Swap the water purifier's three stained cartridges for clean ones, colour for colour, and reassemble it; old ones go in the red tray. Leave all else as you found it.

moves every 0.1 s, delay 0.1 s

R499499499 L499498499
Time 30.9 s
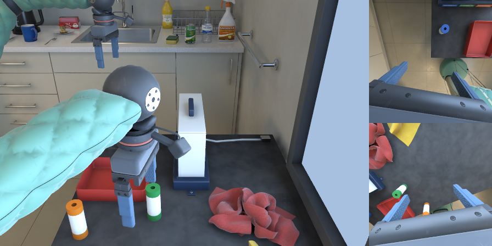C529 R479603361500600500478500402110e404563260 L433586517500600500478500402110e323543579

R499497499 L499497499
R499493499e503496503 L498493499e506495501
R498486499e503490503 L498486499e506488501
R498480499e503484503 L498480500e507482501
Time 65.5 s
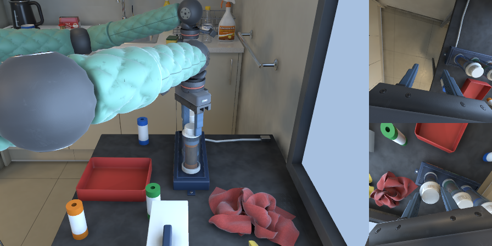C529 R505615447500600500445500583050e454536332 L505601533500600500499500400059e389580572

R499498498500554500500
R499498499500554500500
R499499499500551500500
R499498499500533500500
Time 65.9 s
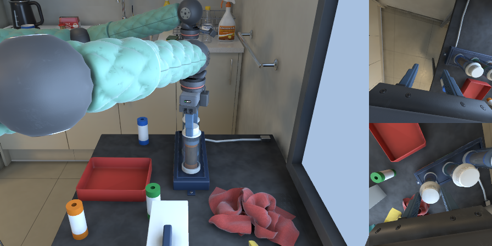C529 R505615447500600500534500594050e454532333 L505600533500600500499500400059e389580572

hold
hold
R499499499500500500460
R499498499500500500460
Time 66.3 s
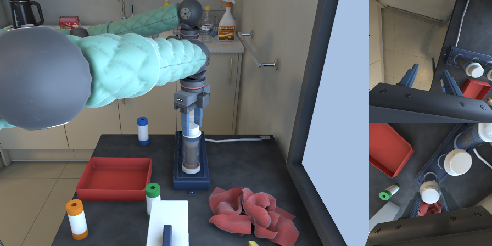C529 R505614447500600500560500580050e454530333 L505601533500600500499500400059e389581572

R499498499500500499460
R499498499500500499490
R499498499500496500490
R499498499501477500490
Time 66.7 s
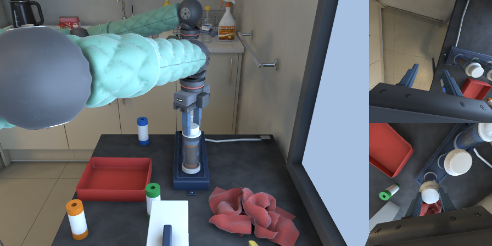C529 R505615447500600500560500580041e454530334 L505601533500600500499500400059e389581572

R499498499501456500500
R499498499500446500500e503516505
R499498499500446500500
R499498499500445500500
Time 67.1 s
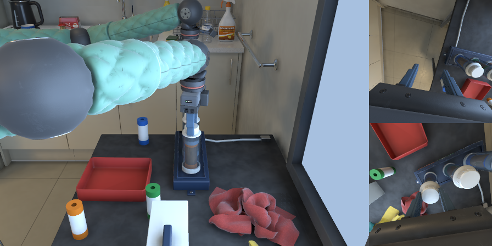C529 R505614447500600500509500600041e454533333 L505601533500600500500500400059e389581572

R499498498500445500500
R499498498500445500500e503514507
R499498498500446500500
R499498498500446500500
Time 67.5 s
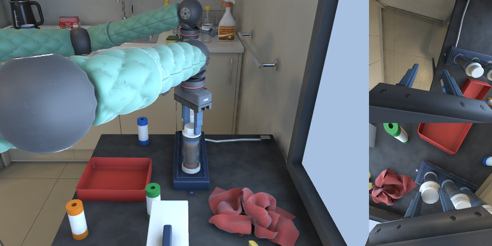C529 R505614447500600500431500573041e455537331 L505601533500600500500500400059e389580572

R499498498500445500500
R499498498500445500500
R499498498500445500500e502510508
R499498498500445500500
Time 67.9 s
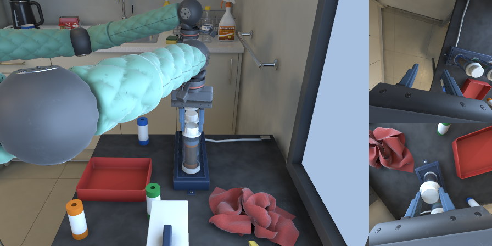C529 R505614447500600500400500499041e455541331 L505601533500600500500500400059e389580572

R499498498500445500500
R500498498500446500500
R500498498500445500500
R500498498500444500500
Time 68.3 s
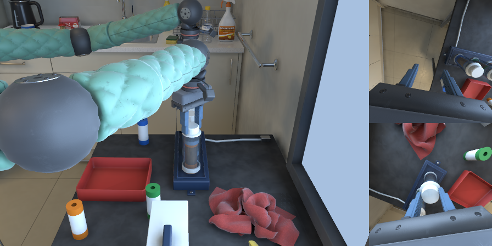C529 R505614447500600500433500426041e455543330 L505601533500600500499500400059e389580572

R500498498500444499500e502509509
R500498498500445499500
R500498498500444499500
R500498498500444499500
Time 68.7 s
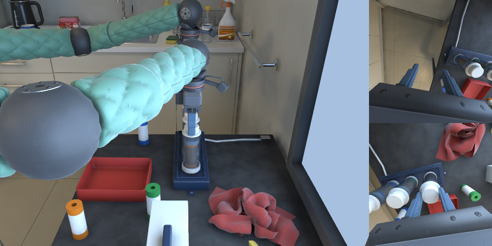C529 R505614447500600500510500400041e455546330 L505601533500600500499500400059e389580572

R500498499500448499500
R500498499500468499500
hold
hold
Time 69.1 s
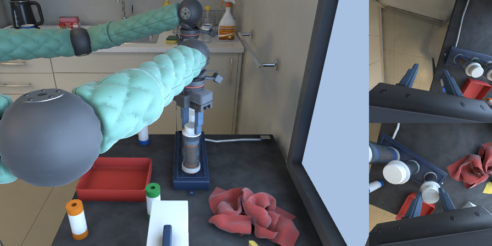C529 R505614447500600500570500428041e456548330 L505600532500600500499500400059e389580572

R500498499500500499500
hold
hold
R500498499500501499510
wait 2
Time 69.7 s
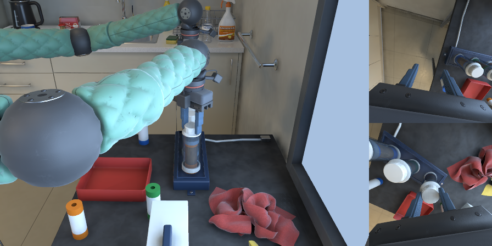C529 R505614447500600500573500431041e456548330 L505601533500600500499500400059e389580572

hold
R499498499500504500500e501500510
R498498499500523500500
R498498499500544500500
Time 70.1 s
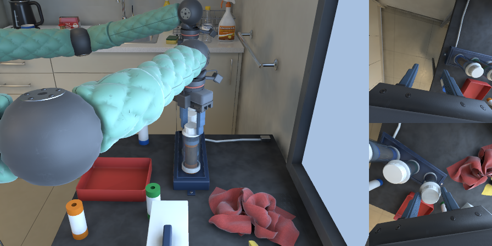C529 R505614447500600500571500429051e456547330 L505601533500600500499500400059e389580572

R498499499500553500500
R499499499500554500500
R499499499501555500500
R499498499501555500500e501499509
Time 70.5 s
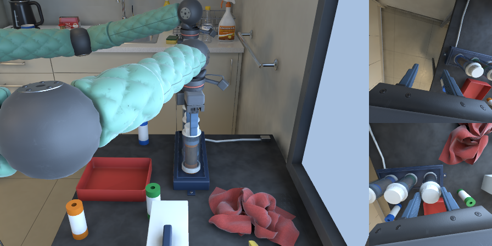C529 R505614447500600500505500400051e455545330 L505600533500600500499500400059e389580572

R499498498500555500500
R499497499500554500500
R499499499500555500500
R499498499500556500500
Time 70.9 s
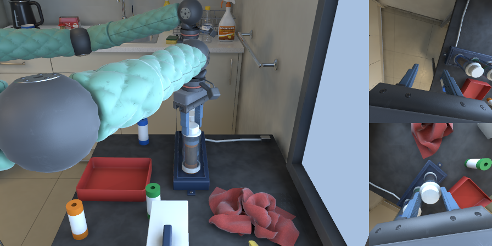C529 R505614447500600500430500429051e455543330 L505600533500600500499500400059e389580572

R499498499500555500500
R499498499500556499500e500497509
R499499499500554499500
R499498499501554500500
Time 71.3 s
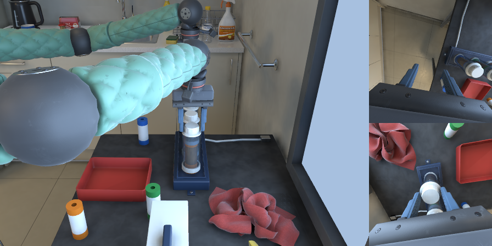C529 R505614447500600500400500505051e455540331 L505601533500600500499500400059e389581572

R499498499501554500500
R499498498500555500500e501497512
R498499499500555500500
R499498500500555500500
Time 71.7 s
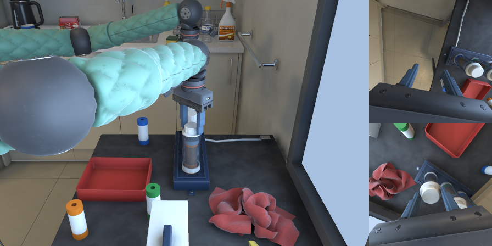C529 R505614447500600500436500577051e455537331 L505600533500600500500500400059e389580572

R499498499500554500500
R499498498500555500500
R499498498500554500500e500496511
R499498499500551500500
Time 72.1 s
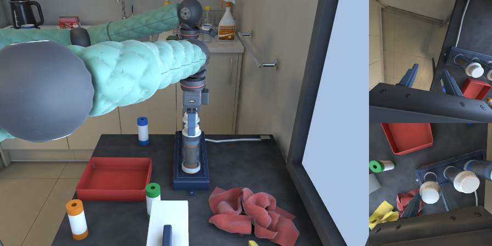C529 R505614447500600500515500599051e454533332 L505601533500600500499500400059e389580572

R499498499500531500500
R499499499500511500500
hold
R499498499500500500460
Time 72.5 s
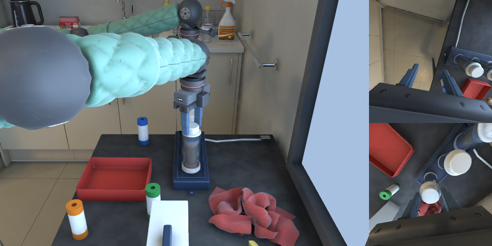C529 R505614447500600500560500580051e453530333 L505601533500600500500500400059e389580572

R499498499500499500460
R499498499500499500460
R499499499500500500490
R499498499500496499490
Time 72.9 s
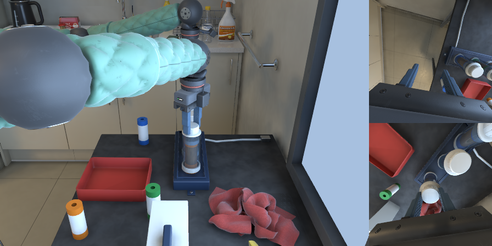C529 R505614447500600500560500580041e453530333 L505601532500600500499500400059e389580572

R499498499500477500490
R499498499500456500500
R499498499500447500500
R499498499500446500500
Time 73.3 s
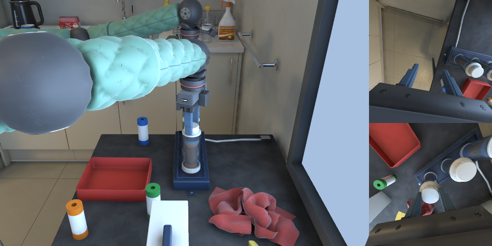C529 R505614447500600500528500596041e454532333 L505601533500600500499500400059e389580572

R498498498500444500500e503515506
R498498498500445500500
R499498498500446500500
R499498498500445500500
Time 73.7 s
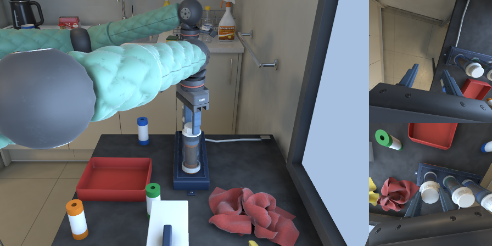C529 R505614447500600500458500591041e454536332 L505601533500600500500500400059e389581572

R499498498500445500500e503512509
R499498498500445500500
R499498498500445500500
R499498498499445500500
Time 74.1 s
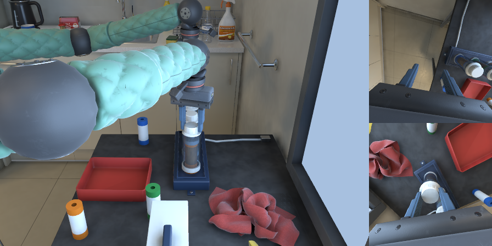C529 R505614447500600500402500520041e455539331 L505600533500600500500500400059e389580572

R499498498499446500500
R499498498500445500500
R500498498500444500500e502510509
R500498498500445500500
